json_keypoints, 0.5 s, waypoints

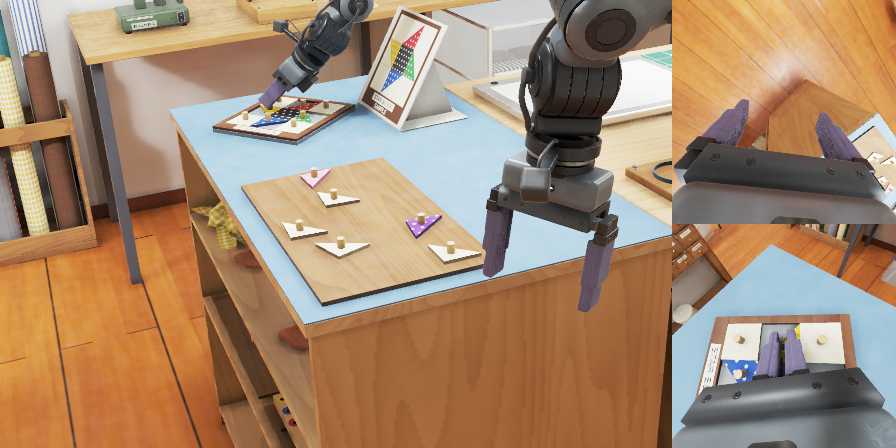R 381 -690 38, 55 -48 -68, -65 -76 0, 11. L 388 455 180, 13 -2 -99, 55 -83 9, 94. Base. Camera 815 1188 653, -26 -86 -43, -95 32 -7
{"right": {"points": [314.7, -633.1, 119.9, 391.0, -678.7, 37.9, 371.2, -701.9, 37.9]}, "left": {"points": [372.5, 458.0, 298.8, 419.3, 408.1, 184.9, 356.1, 502.5, 174.7]}, "base": [0.0, 0.0, 0.000]}

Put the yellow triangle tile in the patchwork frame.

{"right": {"points": [314.0, -632.6, 120.0, 393.6, -674.2, 37.8, 367.0, -705.3, 38.0]}, "left": {"points": [372.3, 458.0, 298.5, 419.0, 408.0, 184.6, 355.8, 502.3, 174.4]}, "base": [0.0, -0.1, 0.000]}
